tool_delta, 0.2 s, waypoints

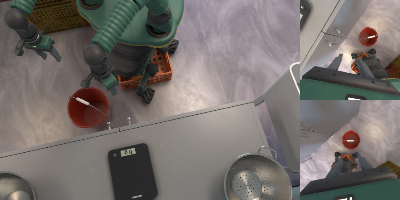R -443 985 482, 7 100 -5, -98 8 20, 56. L -178 975 341, 2 100 -5, -60 5 80, 56. Camera 1857, -1 96 28, 100 1 0

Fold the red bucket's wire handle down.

R514518552502501495500 L521520541502502514500
